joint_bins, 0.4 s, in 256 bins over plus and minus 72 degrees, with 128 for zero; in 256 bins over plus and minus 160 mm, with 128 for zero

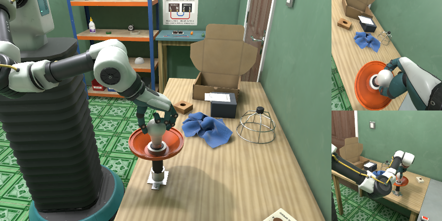R joints 18 50 86 62 -72 -23, 495 -489 199, 0 0 -100, 94 33 -1, 49, tips 15 16 124, 24 80 125, 6 80 125, -10 40 63, -21 39 58. Torso joints 448. Base. Camera 496 -1055 574, 4 87 -49, 100 -6 -1

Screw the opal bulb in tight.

124 111 141 65 117 208 90 128 129 128 128 126 128 128 126 128 128 128 125 128 129 126 128 128 128 128
